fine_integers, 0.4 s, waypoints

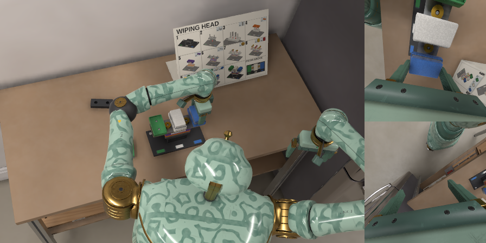R 300 -323 308, 0 0 -100, 0 100 0, 110. L 510 31 139, 1 -1 -100, 92 40 1, 72. Base. Camera -336 135 1506, 50 -3 -86, 10 -99 9
29953,-32315,30754,-30,31406,2,11000,51031,3065,13900,17131,26122,-85,7188,0,0,0

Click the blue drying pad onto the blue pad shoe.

29979,-32306,30736,-29,31407,2,11000,50970,3190,14384,17118,26103,-215,8688,-1,-22,5
